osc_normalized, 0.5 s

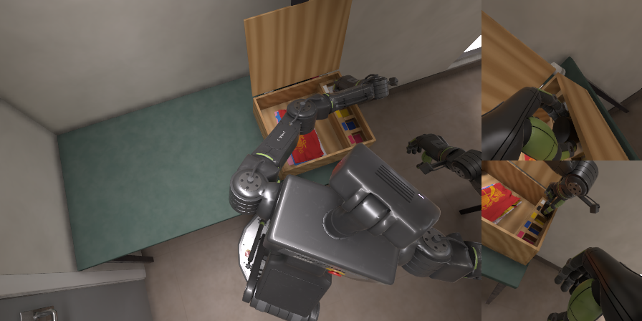R 391 -250 213, 0 0 -100, 86 51 0, 38, tips 8 6 124, 21 62 125, 4 57 125, -12 58 122, -28 59 109. L 606 19 108, -12 12 -98, -75 -66 1, 34, tips 16 -21 124, 24 -70 125, 6 -70 125, -10 -43 56, -22 -41 51. Base. Camera -123 153 1194, 30 14 -95, 33 -94 -3

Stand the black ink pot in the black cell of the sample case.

[0.000, 0.000, 0.000, 0.000, 0.000, 0.000, 0.21, 0.000, 0.000, 0.000, 0.000, 0.000, 0.000, 0.000, 0.000, 0.000, 0.000, 0.000, 0.000, 0.000, 0.000, 0.000, 0.000, 0.000, 0.000, 0.000, 0.000, 0.000, -0.02, -0.005, 0.088, 0.008, 0.001, -0.081, 0.007, 0.000, -0.063, 0.004, 0.003, 0.002, 0.018, -0.003, 0.001, 0.017, 0.000, 0.000, 0.000]
